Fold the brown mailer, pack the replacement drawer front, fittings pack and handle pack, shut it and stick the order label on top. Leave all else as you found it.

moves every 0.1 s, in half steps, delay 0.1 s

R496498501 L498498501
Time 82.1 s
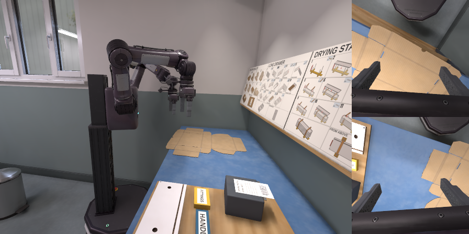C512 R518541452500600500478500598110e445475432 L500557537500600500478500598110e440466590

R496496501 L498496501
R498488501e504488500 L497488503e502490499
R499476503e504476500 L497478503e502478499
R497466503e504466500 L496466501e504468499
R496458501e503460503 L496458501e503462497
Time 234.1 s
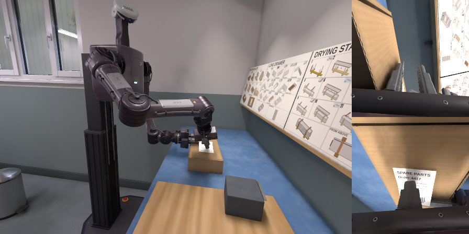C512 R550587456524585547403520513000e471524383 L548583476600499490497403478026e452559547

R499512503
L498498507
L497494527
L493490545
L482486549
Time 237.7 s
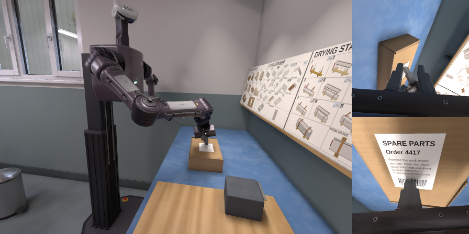C512 R553590476525585547403521513000e479527395 L520569521580548463555417509026e452502613

hold
hold
hold
R497464499
R494424496497502499510
R486410473495508493500e498470465
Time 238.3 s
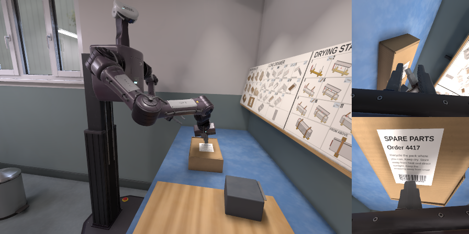C512 R553585476524585547403521513000e479526395 L521569521579548463555417509026e452502613

R468426448492514490516
R458446428492514490500
R449468419493510494505
R447478415494508496500
R447484415494508496504
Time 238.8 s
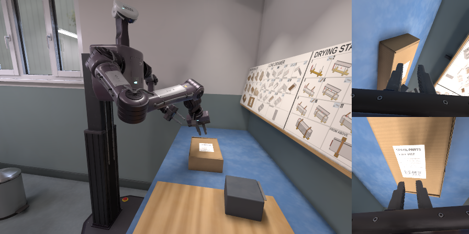C512 R543569459535586538407529522020e471521380 L520569521579548463555417509026e452502613

R447488415496508495500
R443492415496506495503
R443494415496506495500
R445494414497506497503
R445496416497504497500
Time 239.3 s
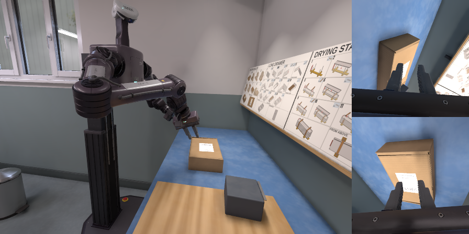C512 R528567436542585531410534527030e449513363 L520569521579548463555417509026e452502613

R450498423497504497500
R467498452
R488498485
R500500500
hold
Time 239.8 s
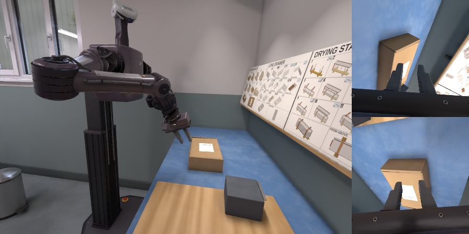C512 R519566423544585529411536528030e431501356 L520569520580548463555417509026e452502613

hold
hold
R496498500
R497498497
hold
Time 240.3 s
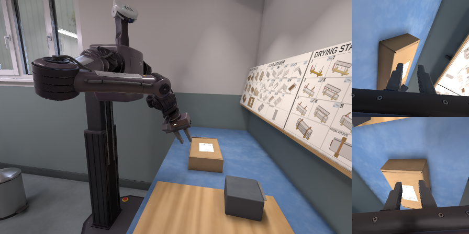C512 R519566422544585529411536528030e431501356 L520569520580548463555417509026e452502613

hold
hold
hold
hold
hold
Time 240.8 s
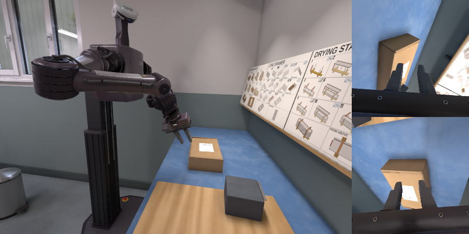C512 R519566422544585529411536528030e431501356 L520569520579548463555417509026e452502613

hold
hold
hold
hold
hold
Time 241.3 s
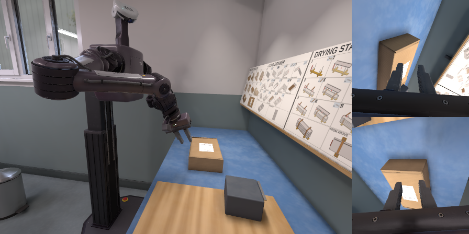C512 R519566422544585529411536528030e431501356 L520569520579548463555417509026e452502613

done
